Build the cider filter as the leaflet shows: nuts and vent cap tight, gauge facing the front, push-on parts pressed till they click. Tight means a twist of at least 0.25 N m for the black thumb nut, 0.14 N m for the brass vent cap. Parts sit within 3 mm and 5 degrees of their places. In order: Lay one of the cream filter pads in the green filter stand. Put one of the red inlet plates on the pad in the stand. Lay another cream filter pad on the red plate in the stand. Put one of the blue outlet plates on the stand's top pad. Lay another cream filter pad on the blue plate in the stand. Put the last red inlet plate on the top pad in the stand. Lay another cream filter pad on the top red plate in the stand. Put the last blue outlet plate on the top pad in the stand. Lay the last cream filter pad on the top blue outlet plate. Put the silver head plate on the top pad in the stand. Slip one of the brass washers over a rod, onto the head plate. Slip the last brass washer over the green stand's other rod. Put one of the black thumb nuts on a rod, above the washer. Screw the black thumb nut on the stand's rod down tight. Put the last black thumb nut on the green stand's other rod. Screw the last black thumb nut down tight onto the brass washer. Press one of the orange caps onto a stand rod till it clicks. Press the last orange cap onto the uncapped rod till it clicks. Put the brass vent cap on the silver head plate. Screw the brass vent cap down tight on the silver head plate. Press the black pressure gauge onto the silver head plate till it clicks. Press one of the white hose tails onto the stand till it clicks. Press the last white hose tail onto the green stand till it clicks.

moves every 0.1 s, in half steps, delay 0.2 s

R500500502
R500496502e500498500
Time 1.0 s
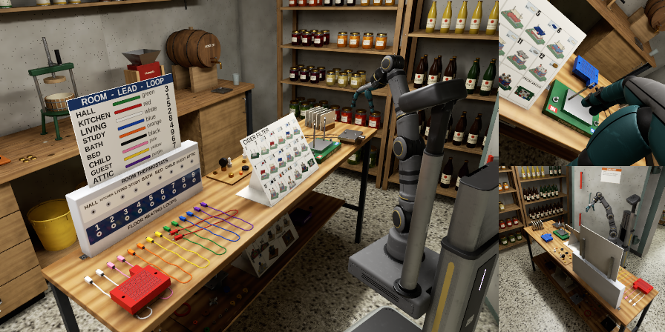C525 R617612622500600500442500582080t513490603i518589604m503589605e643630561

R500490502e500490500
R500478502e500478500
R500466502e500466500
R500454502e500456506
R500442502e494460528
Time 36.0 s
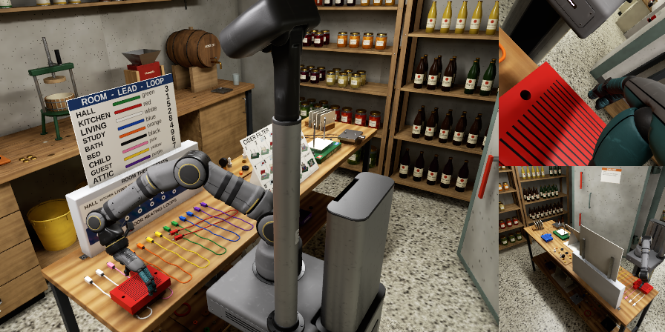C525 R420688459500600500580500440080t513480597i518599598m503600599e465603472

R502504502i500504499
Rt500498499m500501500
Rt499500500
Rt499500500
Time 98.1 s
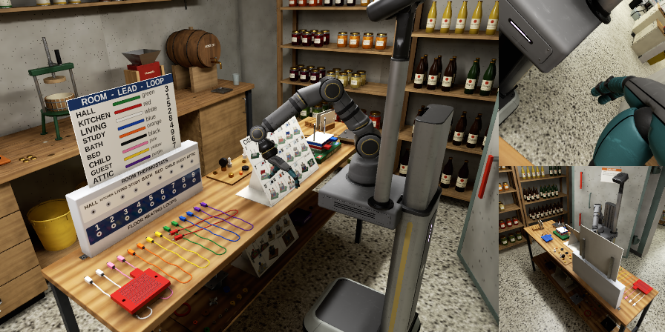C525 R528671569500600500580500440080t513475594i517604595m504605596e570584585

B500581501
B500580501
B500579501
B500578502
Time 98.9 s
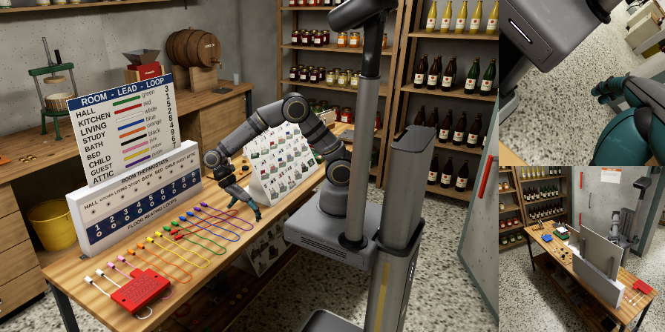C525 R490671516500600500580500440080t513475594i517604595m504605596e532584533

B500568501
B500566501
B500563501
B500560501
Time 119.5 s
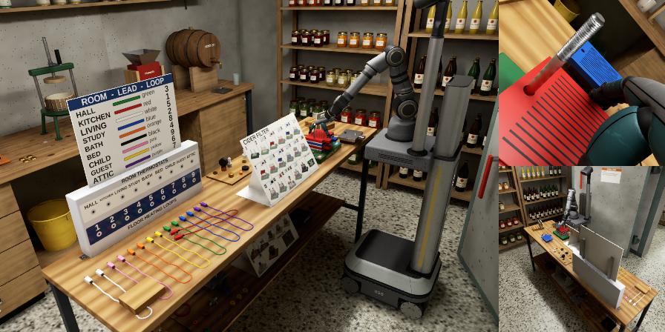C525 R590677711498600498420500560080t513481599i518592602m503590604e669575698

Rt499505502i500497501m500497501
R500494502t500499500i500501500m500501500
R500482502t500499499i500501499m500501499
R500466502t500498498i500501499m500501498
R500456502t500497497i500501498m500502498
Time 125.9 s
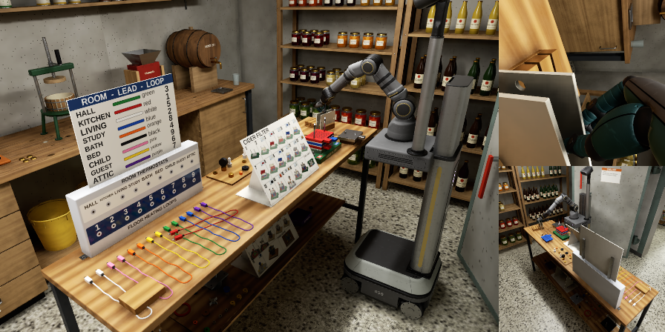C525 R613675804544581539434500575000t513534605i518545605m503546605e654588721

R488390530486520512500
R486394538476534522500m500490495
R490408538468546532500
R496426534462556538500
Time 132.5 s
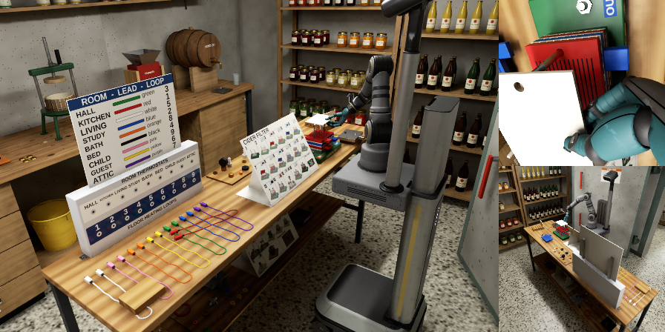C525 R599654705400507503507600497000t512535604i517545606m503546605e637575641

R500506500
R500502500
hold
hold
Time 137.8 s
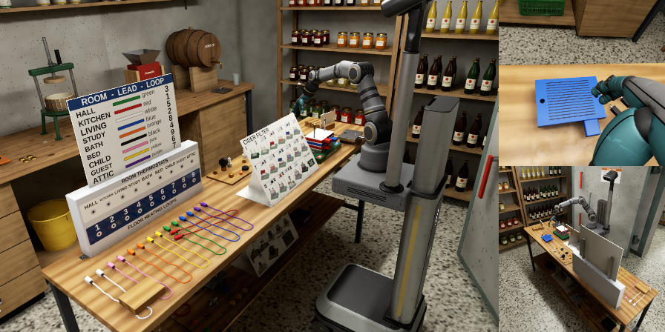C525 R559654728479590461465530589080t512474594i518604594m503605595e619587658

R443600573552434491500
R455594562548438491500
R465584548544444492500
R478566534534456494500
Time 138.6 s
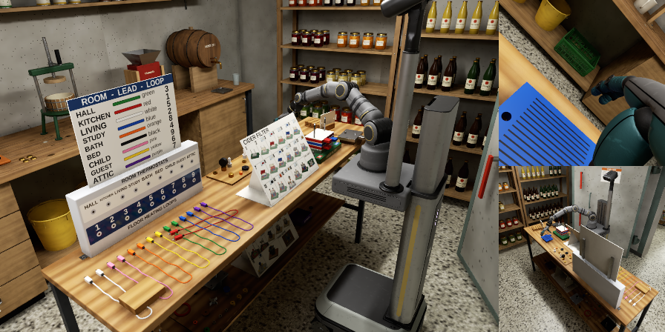C525 R546680746500600500419500559080t512474594i518604594m503605595e613609673

hold
hold
R502508498t500503502i500497502m501497502
R502518498t500505504i500495504m501495504
R504536496498498500500t500505503
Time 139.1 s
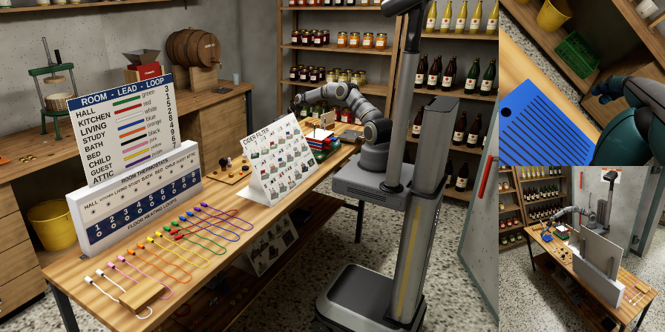C525 R546681746500600500418500558080t512474594i518604595m503605595e613609673

R504550496t500505502i500497501m500499500
R504556496t500499499i500499501m500499501
R502550498t500501500i500497501m500498501
R500538498t501508503i500491504m500494502
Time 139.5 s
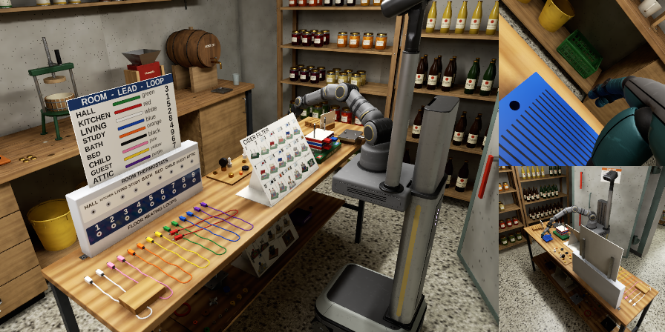C525 R547687746500600500418500557080t512480598i518599598m504601598e613612675

R500522500t500501500i500499500m500499500
R500510500t500498500i500503499
Rt503496499i500505498
Rt500498499
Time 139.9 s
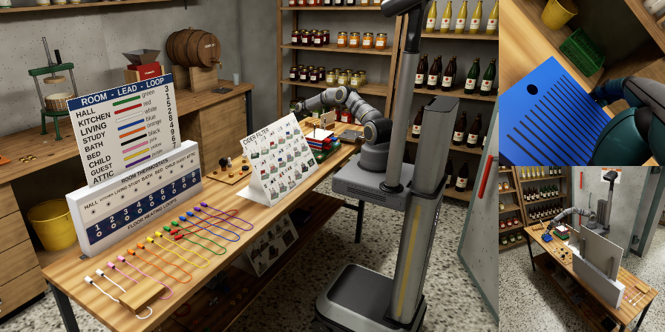C525 R547693746500600500418500557080t513482598i518596599m504598600e613614676

Ri500500499
hold
Rt503498500i500494504m500494505
Rt504504503m500490504
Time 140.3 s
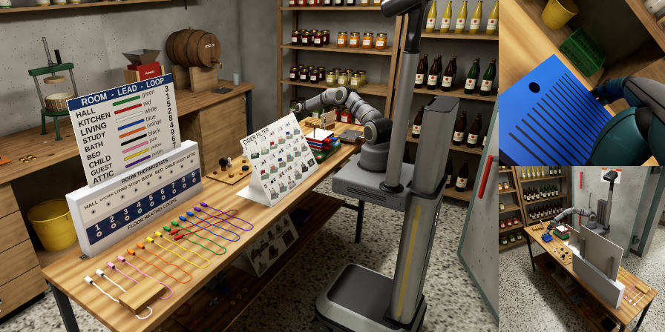C525 R547693746500600500418500557080t513479597i518599598m504599599e613615676

Rt502512506i500493504m500489504
Rt496512505i500496502m500488503
Rt493515505i500490504m499487503
Rt492517504i500487504m499487502
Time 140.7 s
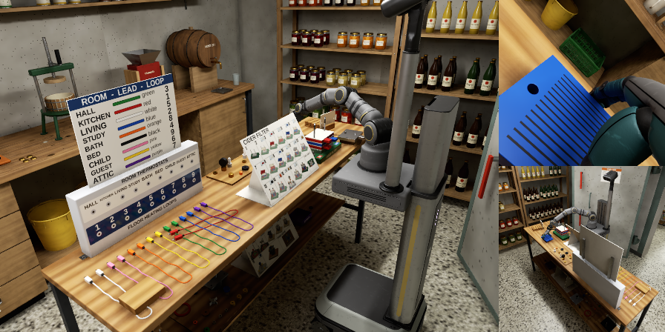C525 R547693746500600500418500557080t516481599i518595601m504592603e613615676

Rt492519504i500486504
Rt492522504
Rt494524505m500487501
Rt497522505
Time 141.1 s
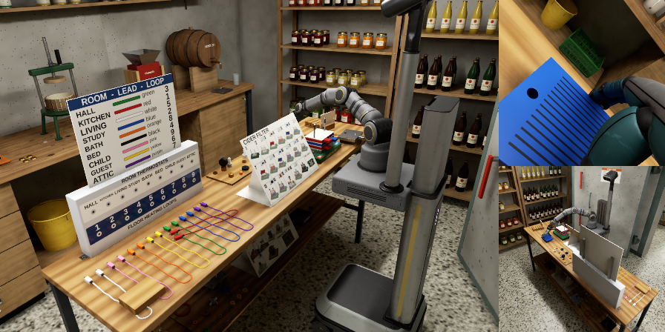C525 R547693746500600500418500557080t508483599i518592602m503592604e613614676

Rt502520505m500485502
hold
R500502500
hold
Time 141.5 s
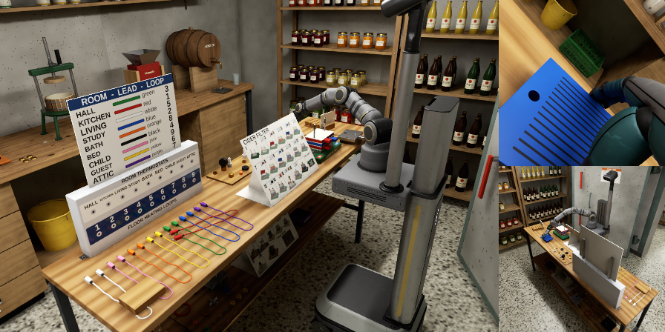C525 R547693746500600500418500557080t506484600i518593602m503593604e613614676

hold
R500498500
R500488498
R502464492
R506434484500502500500
R516398468500504500500
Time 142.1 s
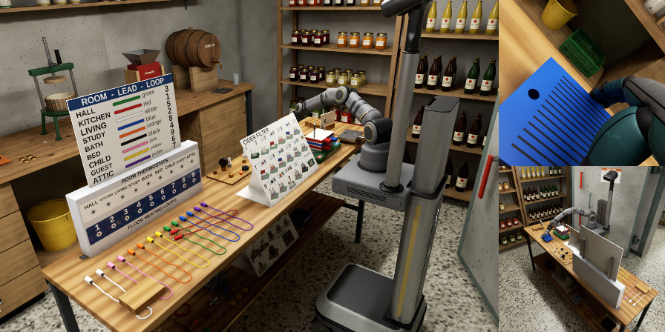C525 R547692745500600500418500557080t508485600i518594601m503593604e613613675

R529374452498506500500
R543360436498506502500e551382433
R557360425498506502500e561384417
R575370417498506502500
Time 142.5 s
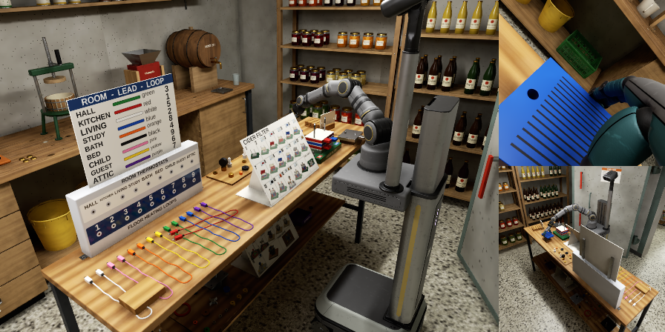C525 R550676740500600500419500559080t508485600i518594601m503593604e618597667

R589384411498506500500
R607406409496506500500
R619428409496506500500
R627460417
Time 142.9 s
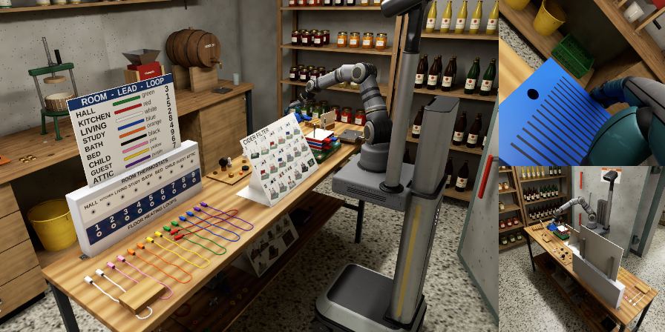C525 R563654726498600500422499562080t508485600i518594601m503593604e630579650

R621488427496504500500
R597508447
R566514467
R534512484498502500500
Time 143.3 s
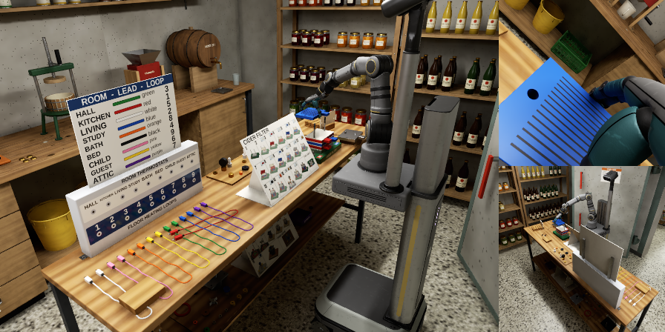C525 R583648713497600498423499564080t508485600i518594601m503593604e634572630

R516506494
hold
hold
hold
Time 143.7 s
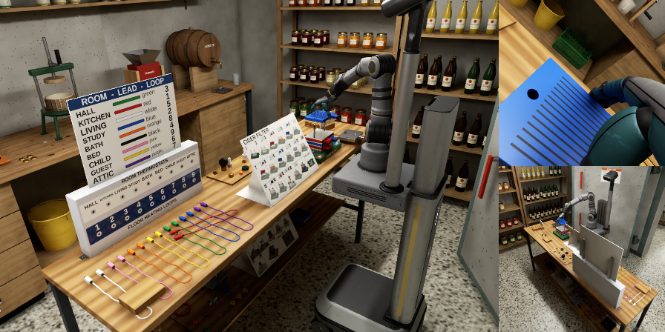C525 R590650710497600498424499565080t508485600i518594601m503593604e633572627

R498502500500498498500
R498506500
R498512500500498498500
R498516500500498498500
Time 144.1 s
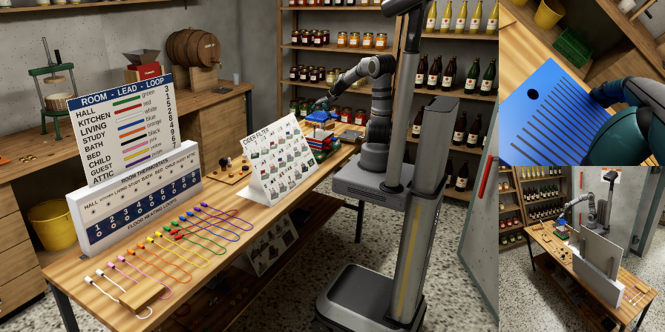C525 R590650709498600498424500565080t508485600i518594601m503593604e633572628

R498520500
R500520502
R500516502
R500512502
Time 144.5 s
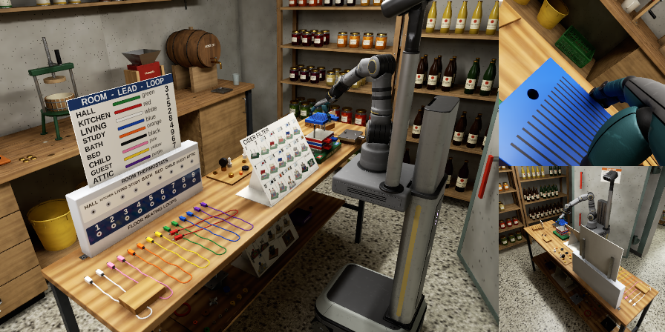C525 R590653709499600498423501564080t508485600i518594601m503593604e634572629

hold
hold
hold
R500510500
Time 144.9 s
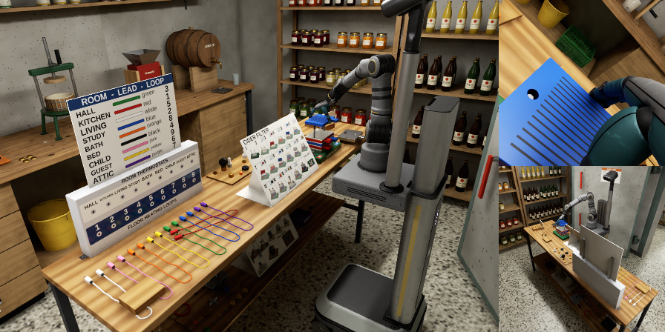C525 R590655709499600498423501564080t508485600i518594601m503593604e634572630

R500524500
R500550500502500500500
R500570502
R500576502
R502570500
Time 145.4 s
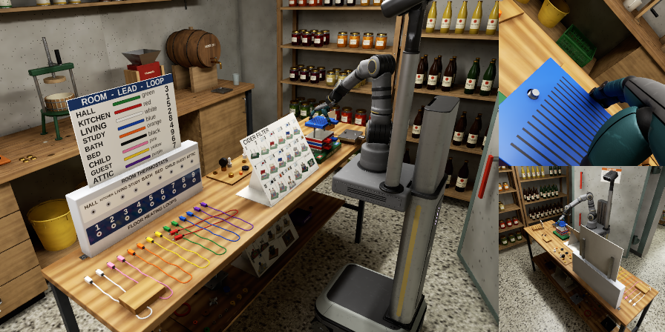C525 R590660709499600498423500564080t508485600i518594601m503593604e635573634

R502548500
R500530500
hold
hold
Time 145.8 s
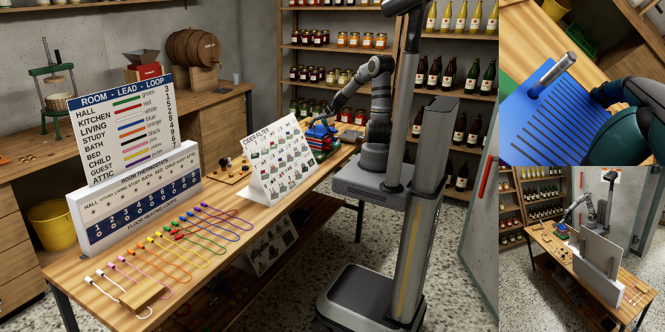C525 R590671709499600498423500564080t508485600i518594601m503593604e637575641

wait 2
R500502500t500510503i500494502m500492501
Rt500501500i500500501m500500501
R500494500t500499499i500501499m500501499
R498484500t500498499i500500499m500501499
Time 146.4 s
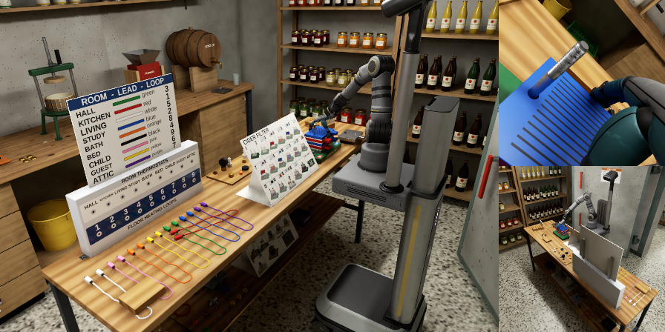C525 R590672709499600499423500564080t508484600i518596601m504594603e637575641

R498468500t500497498i500499499m500501498
R500456500t497498498i500502498m500503498
R500456500t502494496i500511492m500508495
R500466502t503495497i500510493
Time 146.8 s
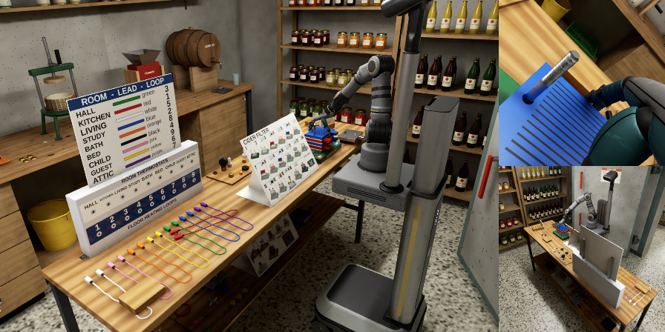C525 R590668709499600499423500564080t508481598i518595602m504596602e636574638

R500482502t505496498i500507494
hold
Rt502500500i500501498
Ri500499500
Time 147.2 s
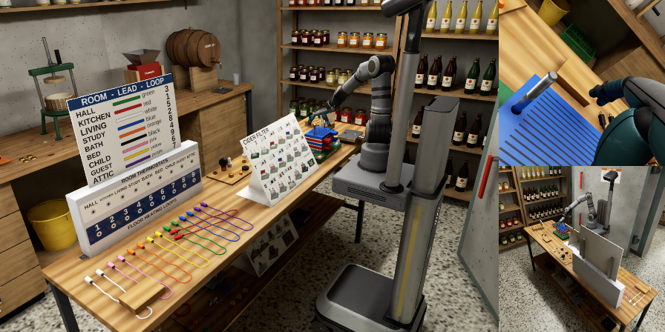C525 R590664709499600499423500564080t511476595i518603596m503603598e635573635

Rt501500500
R500498502t501502502i500496503m500496502
R504488508t501508505i500491505m500491505
R510476520500502500500t500512507i500487508m500487508
R519460548500506500500i500487507m500488506
R529450576500508500500i500488504m500488503
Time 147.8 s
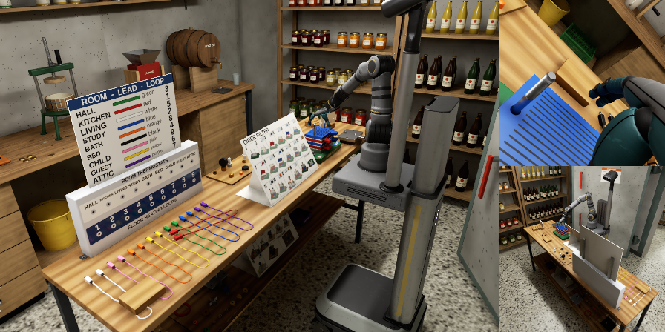C525 R590663710499600499423500564080t513480598i518597599m504598601e635573635

R531456610500510500500t500506503i500487502m500488501
R523474632502512498500t500510502i500490500m500488500
R502504646502514498500t500511502i500489500m500488500
R482528646502514498500t500512501i500488500m500488500
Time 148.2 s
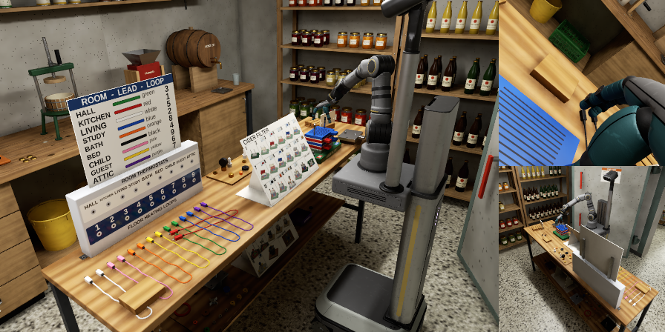C525 R594655723499600498426500567079t512490603i518581605m504582605e637576643

R467546636502512498500t500509500i500487500m500488500
R461554622502510498500t500507499i500488500m500488500
R465546592t500504498i500488500m500488500
R477532564504504500500t500508499i500488500m500488500
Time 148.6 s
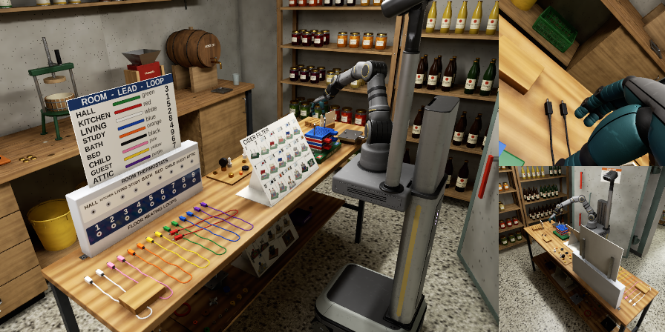C525 R592659747500600498431501573051t512504606i518566605m504568605e633588663

R488516534t500511500i500490500m500489500
Rt500512500i500495500m500495500
Rt500512500i500497500m500496500
Rt500511500
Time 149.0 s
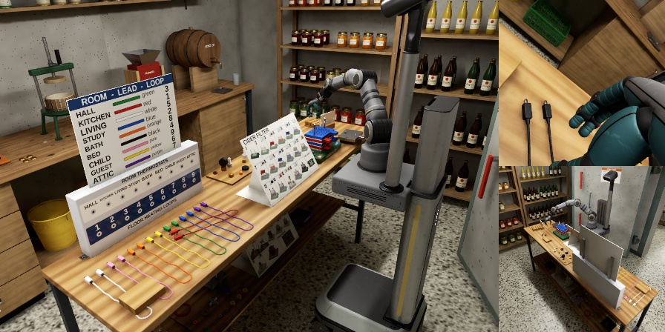C525 R588665758500600499433501574028t512513604i518553605m504554605e630596669

Rt500502500i500497500
Rt501510497i499492497m500495498
Rt500503500i499500500m500499500
Rt500504500i500502500m500501500 B500497500
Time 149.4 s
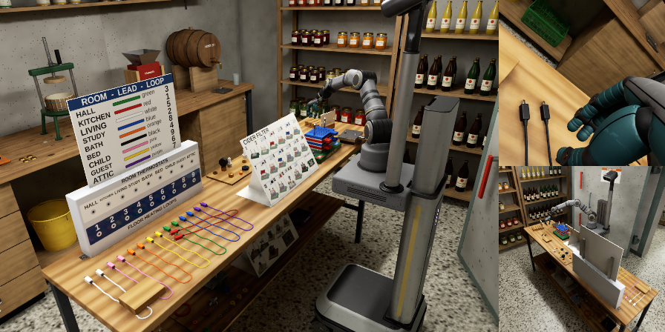C525 R588665758500600500433500574016t513522604i518551605m504551605e630596669

B500487500
Rt501508498i500495498m500498499 B500472500
Rt500501500i500501500m500501500 B500457499
Rt500505499i500497499m500498499 B500446499
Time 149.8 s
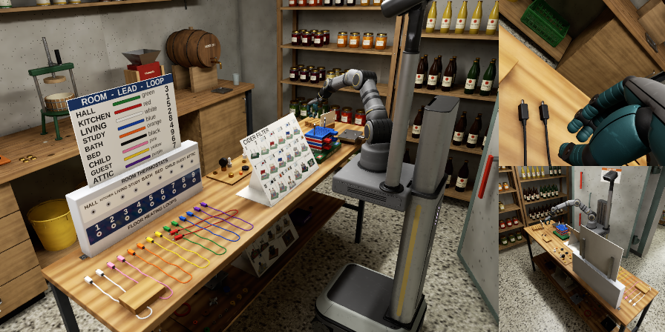C525 R589665760500600501433500574011t513527604i518551605m504551605e633595673

Rt499497501i500503501m500501500 B500439499
Ri500502501 B500436499
Rm500501501 B500437499
B500442499
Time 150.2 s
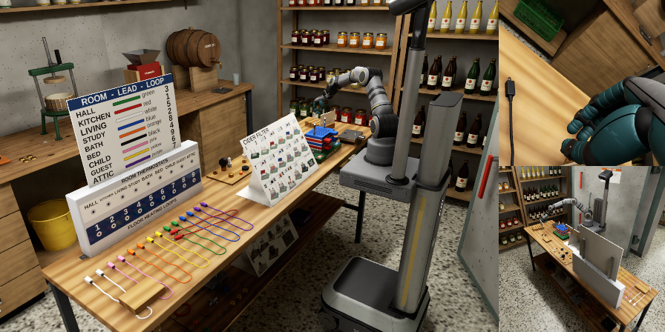C525 R603665778500600500433500575007t513530604i517549604m504550604e647595692

B500452499
B500465500
B500480500
hold
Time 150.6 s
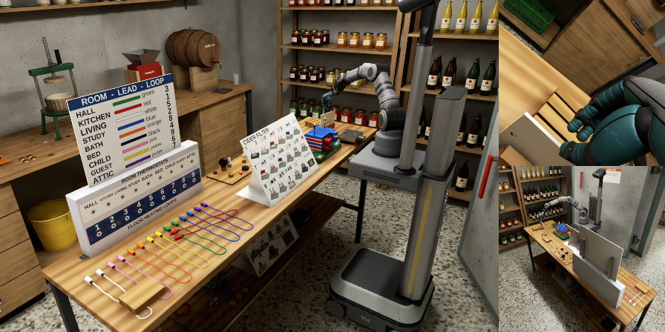C525 R617665797500600500434500575011t512528604i517551605m504551605e659596708

hold
hold
hold
hold
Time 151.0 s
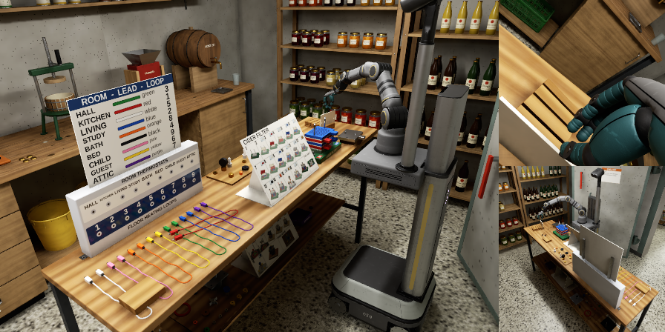C525 R618665798500600500433500575011t512528604i517551605m504551605e660595709

hold
hold
R498514498
R496528498
R496546496
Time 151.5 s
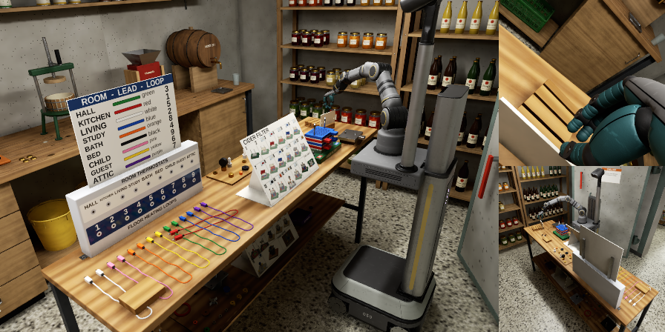C525 R618665799500600500433500575011t512528604i517551605m504551605e660596709

R496552496
R498546498
R498532498
R498516500
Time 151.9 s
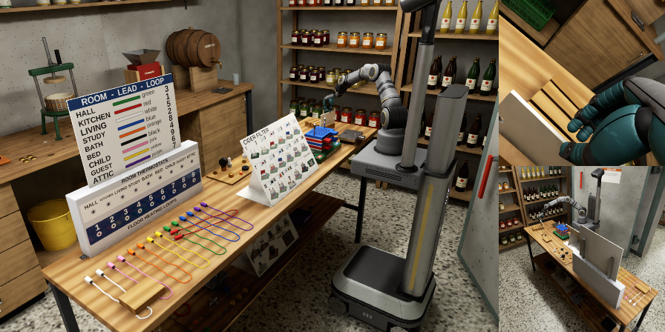C525 R618672798500600500433500575011t512528604i517551605m504551605e660598711

hold
hold
R500500500
hold
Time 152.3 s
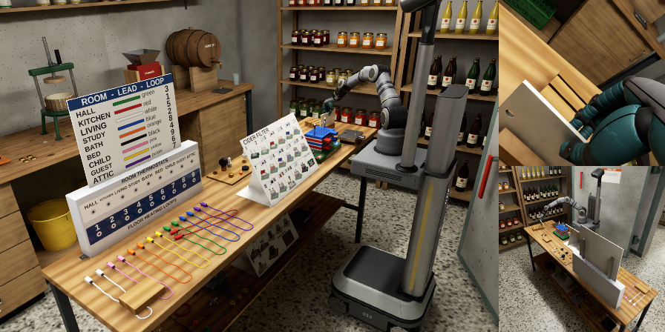C525 R617675798500600500433500575011t512528604i517551605m504551605e660599712

Rt500502500i500497500m500497500
Rt500504500i500495500m500495500
Rm500495500
Rt500504500i500495500m500494500
Rt500504500i500495500m500495500
Rt500503499i500496499m500498499
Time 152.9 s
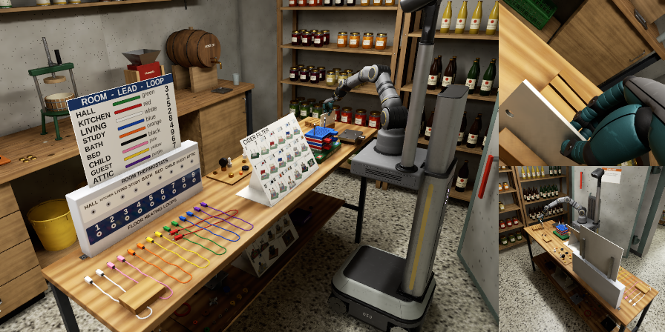C525 R617676798500600500433500575003t513531604i517547605m504547606e660599712

Rt502515494i499491495m500496497
Rt503525488i499486492m500493495
R500498500t504527486i499484491m500491495
R500492500t504526486i500483491
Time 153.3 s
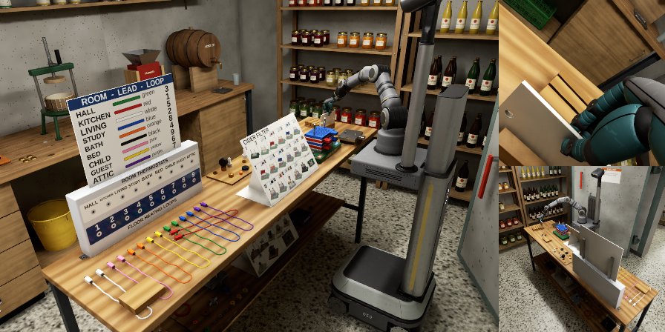C525 R617676798500600500433500575000t513532604i517544605m503545605e660599712

R500480500
R500458498496506502500m502491495
R500436496492512506500
R500426492482526516500
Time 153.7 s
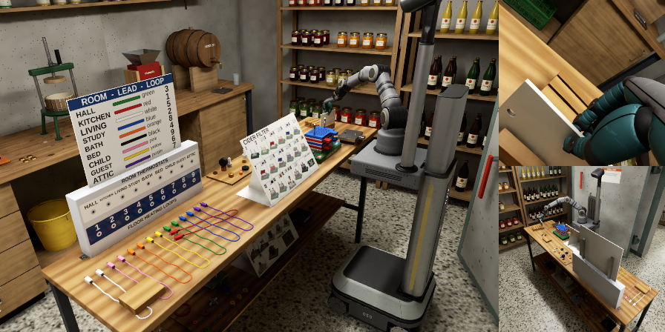C525 R618674798500600500433500575000t512534603i517544605m501544605e660598711

R502430490474540526500
R504444486464554534500
R504456484460560538500
R504468480456564542500
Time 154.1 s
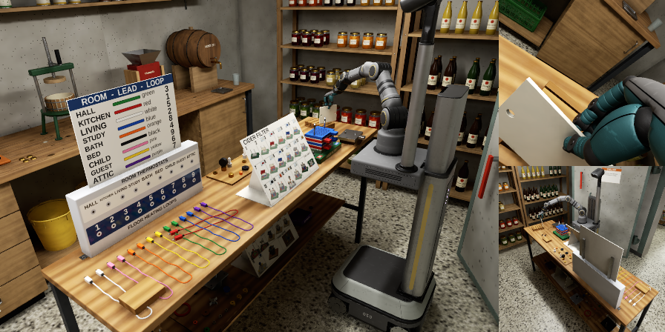C525 R617662796489599490446503584000t513534603i517544605m502544605e660594708

R504472476456566542500t503525487i499482491m502490495
R506476474456568542500
R506476470456568542500
R506480468456566544500
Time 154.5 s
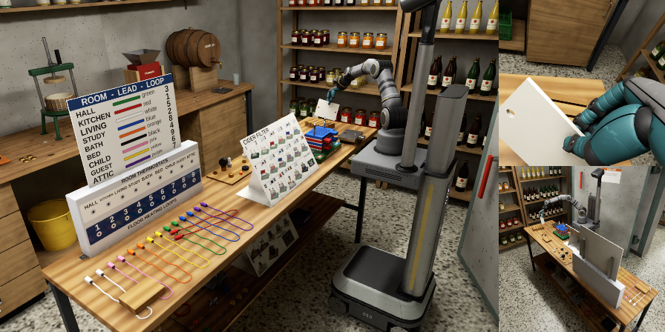C525 R617656792460588475479518596000t513534603i518544605m503544605e661590705

R506482466454566544500
R506482466454566544500
R508484464454566542500
R508486464456566542500
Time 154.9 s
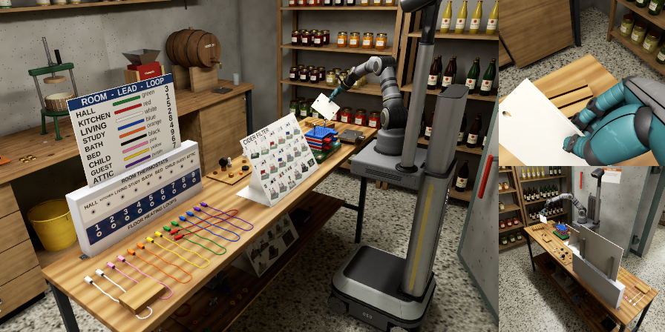C525 R617652787430568476510542590000t513534603i518544605m503545605e662585700

R508486462456566542500
R508488460456566542500
R508488458456566542500
R508488458456566542500
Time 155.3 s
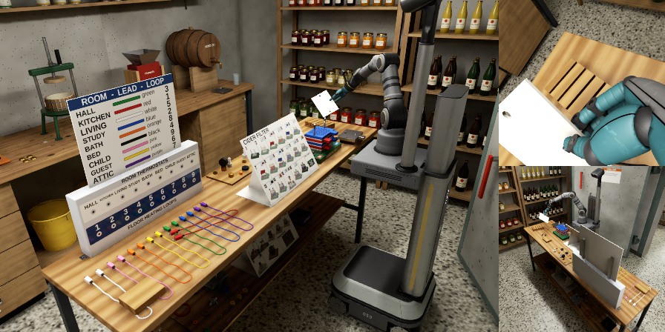C525 R618649781410543493528568568000t513534603i518544605m503545605e664580692

R508488456456566542500
R506486454456566542500
R507486450456566542500
R505484446458562540500
